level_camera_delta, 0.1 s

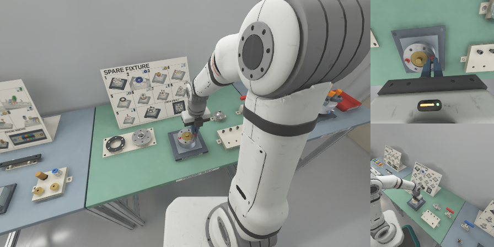R 44 555 431, 0 100 -1, 96 0 29, 6. Camera 1489, 0 76 65, 100 0 0

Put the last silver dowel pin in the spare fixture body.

R500506500500500500494
